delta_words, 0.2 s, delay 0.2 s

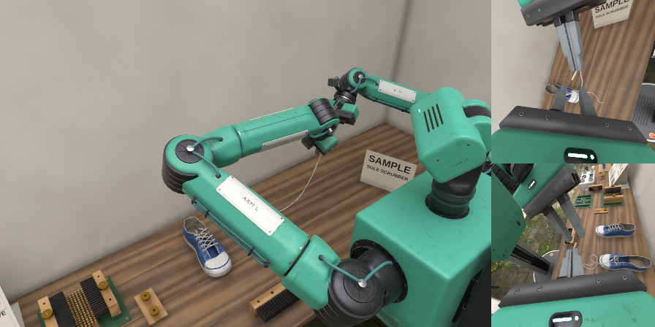R 222 661 1027, -48 58 -66, -78 6 62, 1. L 183 665 988, 6 82 57, 61 43 -67, 25. Base. Camera 1073, -2 59 81, 100 3 0

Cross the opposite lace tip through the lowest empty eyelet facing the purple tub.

R left 2 up 1 away 3 ccw 6 tipright 2 close 1 L left 5 down 1 away 1 cw 6 tipright 15 B500500500
